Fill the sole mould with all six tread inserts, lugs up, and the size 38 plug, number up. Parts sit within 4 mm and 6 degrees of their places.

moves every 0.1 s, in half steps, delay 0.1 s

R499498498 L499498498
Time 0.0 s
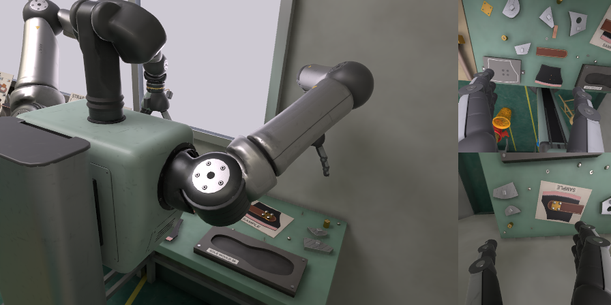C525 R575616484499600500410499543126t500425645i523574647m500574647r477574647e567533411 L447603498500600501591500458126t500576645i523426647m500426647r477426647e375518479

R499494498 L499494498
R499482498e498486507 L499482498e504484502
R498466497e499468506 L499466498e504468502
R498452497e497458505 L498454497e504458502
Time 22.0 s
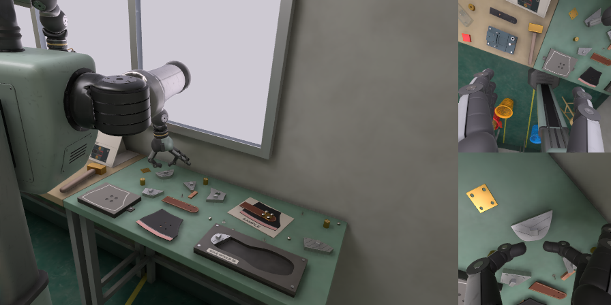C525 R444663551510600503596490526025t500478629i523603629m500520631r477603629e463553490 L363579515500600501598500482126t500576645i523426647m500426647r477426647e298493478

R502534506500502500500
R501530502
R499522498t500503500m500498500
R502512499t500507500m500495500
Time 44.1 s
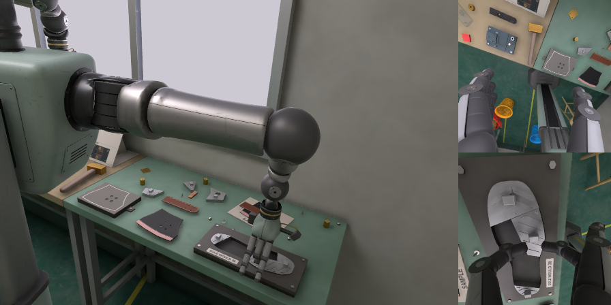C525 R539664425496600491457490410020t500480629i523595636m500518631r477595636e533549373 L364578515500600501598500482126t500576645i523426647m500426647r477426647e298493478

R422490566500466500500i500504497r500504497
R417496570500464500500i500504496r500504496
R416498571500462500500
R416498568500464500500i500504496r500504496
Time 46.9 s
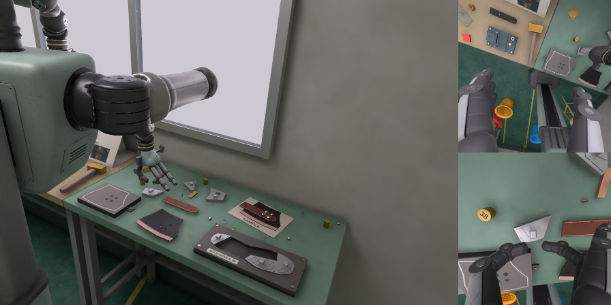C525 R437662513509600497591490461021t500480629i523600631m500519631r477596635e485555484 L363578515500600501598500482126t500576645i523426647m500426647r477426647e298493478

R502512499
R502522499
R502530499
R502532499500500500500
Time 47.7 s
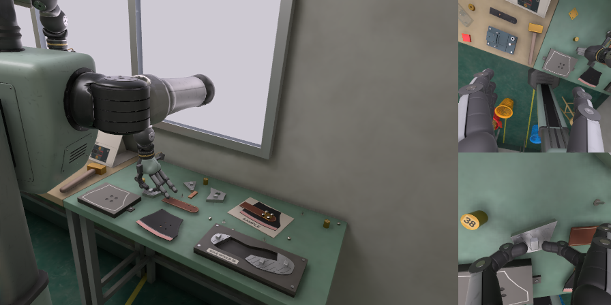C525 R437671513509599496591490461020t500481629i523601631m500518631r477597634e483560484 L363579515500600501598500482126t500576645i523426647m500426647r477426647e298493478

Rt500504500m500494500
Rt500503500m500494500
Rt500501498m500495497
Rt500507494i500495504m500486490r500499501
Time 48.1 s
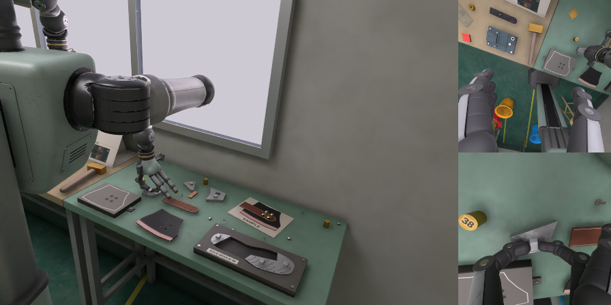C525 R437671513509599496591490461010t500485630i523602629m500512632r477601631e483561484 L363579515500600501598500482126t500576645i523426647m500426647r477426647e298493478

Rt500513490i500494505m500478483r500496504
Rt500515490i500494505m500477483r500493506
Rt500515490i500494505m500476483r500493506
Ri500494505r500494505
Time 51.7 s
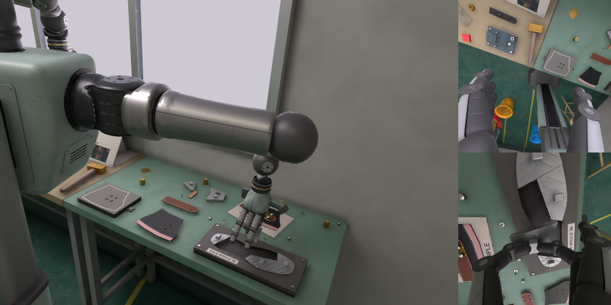C525 R535657443494599491444490418008t500485628i523578645m500511630r477589640e536555385 L364579515500600501598500482126t500576645i523426647m500426647r477426647e298493478

R547502463499526498500
R532506473499518498500
R518504484500524497500
R507500492500542497500
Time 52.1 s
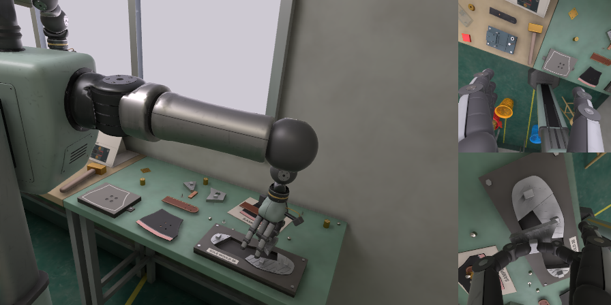C525 R545659436493599492430489430008t500485628i523578645m500511630r477589640e534556379 L364578515500600501598500482126t500576645i523426647m500426647r477426647e298493478

R500498497502564499500
R499498498502588499500
R498496497502604499500
R499496498502606499500
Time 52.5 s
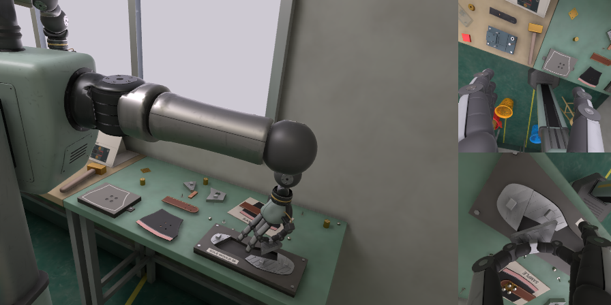C525 R545659436490600498403490478008t500485628i523578645m500511630r477589640e533556376 L364578515500600501598500482126t500576645i523426647m500426647r477426647e298493478

R498498497500596500500
R496498498500578500500e492512483
R496496498500550500500
R497496500502522499500
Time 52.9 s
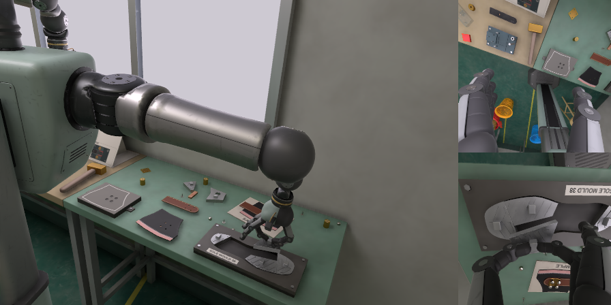C525 R545659436491599504411490544008t500485628i523578645m500511630r477589640e531557370 L364578515500600501598500482126t500576645i523426647m500426647r477426647e298493478

hold
R499498498
hold
R498506497
R494520495
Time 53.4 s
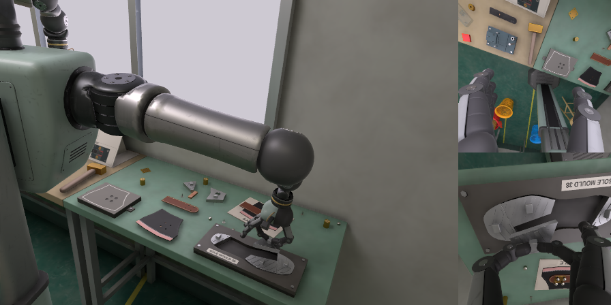C525 R545659436491599505412490546008t500485628i523578645m500511630r477589640e531557369 L364578515500600501598500482126t500576645i523426647m500426647r477426647e298493478

R494526495
R495520497
R496512498
R499506498
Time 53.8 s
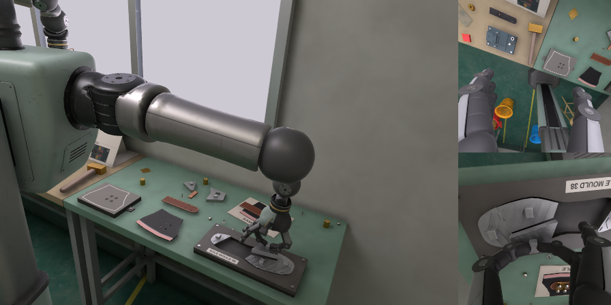C525 R545664435491599505412490546008t500485628i523578645m500511630r477589640e531557371 L364578515500600501598500482126t500576645i523426647m500426647r477426647e298493478

R499504498
R499506498
R499508498
R497506500
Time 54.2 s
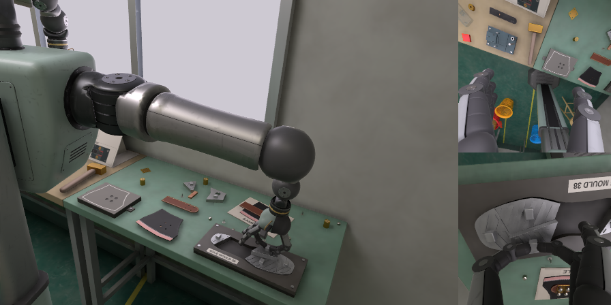C525 R545666435491599505412490546008t500485628i523578645m500511630r477589640e532557372 L364578515500600501598500482126t500576645i523426647m500426647r477426647e298493478

R496502498
hold
Rt500516489i500499500m500477484
R499498498
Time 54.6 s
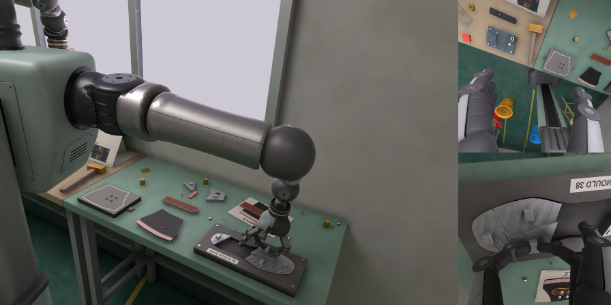C525 R544667435491599505412490546008t500485628i523578645m500511630r477589640e532557372 L364578515500600501598500482126t500576645i523426647m500426647r477426647e298493478

hold
R499500498
R499502498
R499504498500498500500
hold
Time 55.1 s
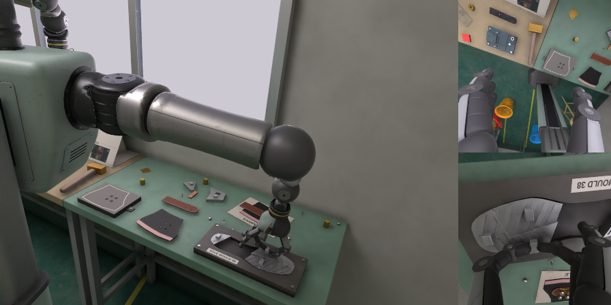C525 R545668435491599505412490546008t500486628i523577645m500511630r477589640e532557372 L364578515500600501598500482126t500576645i523426647m500426647r477426647e298493478

R497500500
R497502500
R498502497
hold
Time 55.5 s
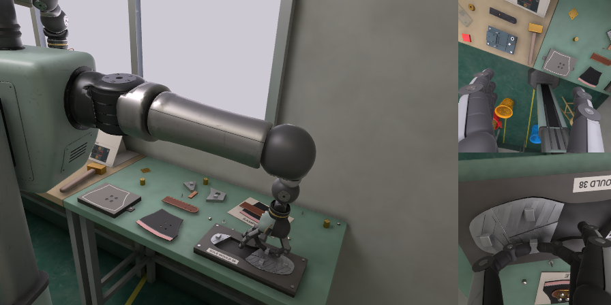C525 R545669436491599505411490545008t500486628i523577645m500511630r477589640e533557373 L364578515500600501598500482126t500576645i523426647m500426647r477426647e298493478

hold
hold
Rt500508495m500487493
Rt500500499m500499500
Rt500499500m500500501
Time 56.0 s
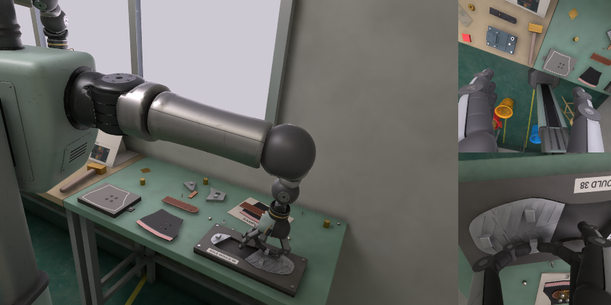C525 R545669435491599505411490545008t500486628i523577645m500511630r477589640e533557373 L364578515500600501598500482126t500576645i523426647m500426647r477426647e298493478

Rt500499500m500501500
Rt500499500
Rt500499500m500501499
Rt500497500m500503499
hold
Ri500502499r500501499
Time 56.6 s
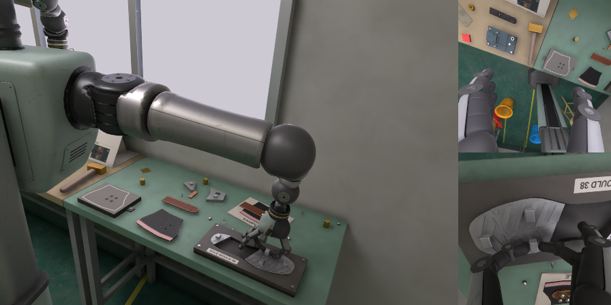C525 R545669435491599505411490545013t500483629i523577645m500514630r477589640e532557373 L364578515500600501598500482126t500576645i523426647m500426647r477426647e298493478

R497498500t500499500i500512494r500507495
R497494500t500501500i500517491r500508494
R499486498i500514492r500508494
R495474504i500513491
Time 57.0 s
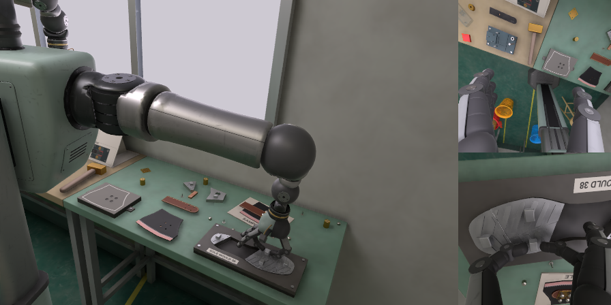C525 R545669435491599505411490545017t500481629i523588640m500516630r477595636e532557373 L364578515500600501598500482126t500576645i523426647m500426647r477426647e298493478

R488462517500498500500i500509492r500504497
R475462540500496500500t500497500i500507494m500504500r500504496e508504519
R460474569500492500500t500496500m500505500r500504496
R451488587499490498500i500503498
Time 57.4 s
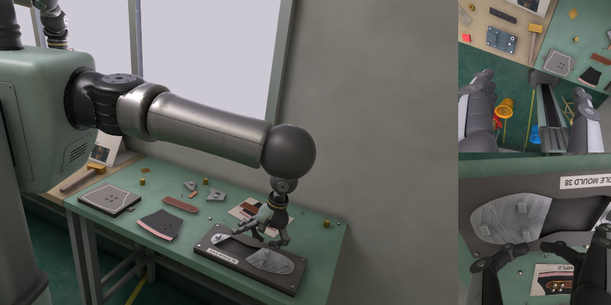C525 R542662440491599505411490544017t500482629i523599632m500516630r477598633e533557374 L364578515500600501598500482126t500576645i523426647m500426647r477426647e298493478

R444496594500490500500i500504496
R446500593500492500500i500503497
R446498590500492500500
R445498591500490500500
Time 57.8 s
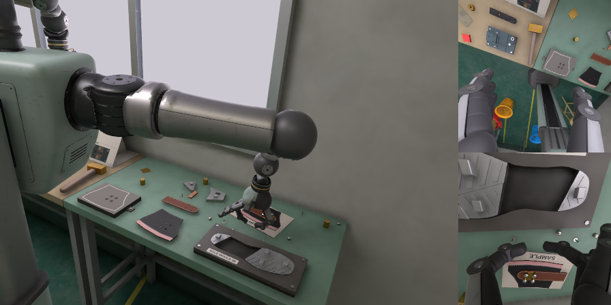C525 R530661462491600503407491537024t500479628i523602629m500520630r477598633e538554398 L364579515500600501598500482126t500576645i523426647m500426647r477426647e298493478

R446498593501490502500
R446498593501490502500e492490607
R446498593500490500500e483488612
R446498593502490499500e477492607
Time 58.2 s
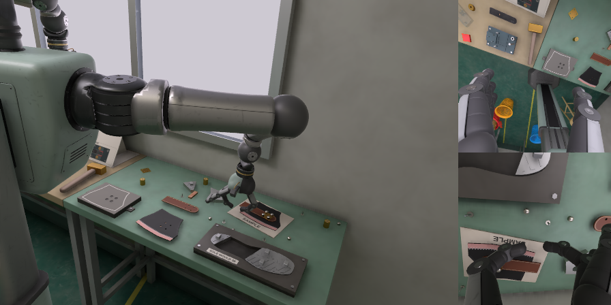C525 R519661480490599502405490530025t500478628i523603629m500520630r477598633e537553416 L364578515500600501598500482126t500576645i523426647m500426647r477426647e298493478

R446498590502490499500
R448498586500490500500
R452500581501492502500
R459502568503492500500
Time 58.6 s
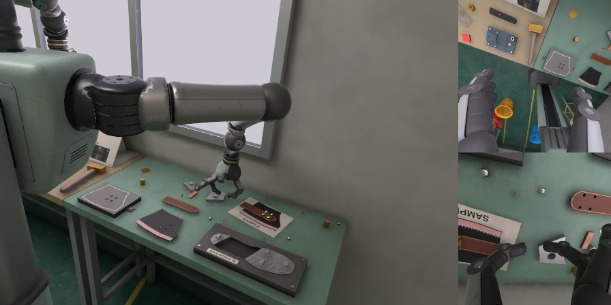C525 R508661501490600501403490523025t500478628i523603629m500520630r477598633e531552438 L364578515500600501598500482126t500576645i523426647m500426647r477426647e298493478

R472506545
R484504525500498500500
R492502509
hold
